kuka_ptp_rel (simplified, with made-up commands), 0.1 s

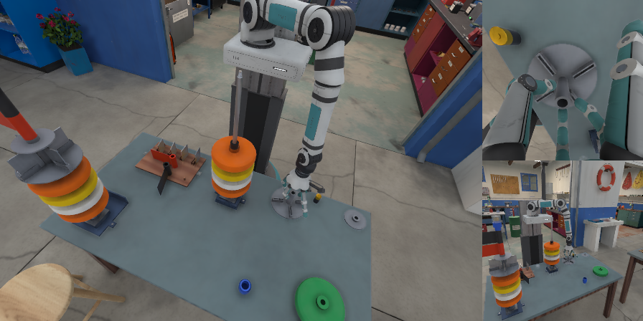R joints -48 75 95 1 9 119, 368 346 80, 0 1 -100, 32 -95 0, 44, tips 0 -30 146, 113 -36 129, 17 24 146, -17 24 147, -111 -36 131. Torso joints 842. Base. Camera 1009 274 913, -65 -19 -74, -37 93 8

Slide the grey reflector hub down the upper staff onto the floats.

PTP_REL {A1 -0.02, A2 0.51, A3 -0.47, A4 0.00, A5 -0.04, A6 0.02}
GRIP(42.6)
SET_thumb({thumb_x 0.0, thumb_y 1.8, thumb_z 0.1})
SET_middle({middle_x -0.1, middle_y -1.3, middle_z -0.1})
SET_ring({ring_x 1.1, ring_y -1.4, ring_z -0.1})
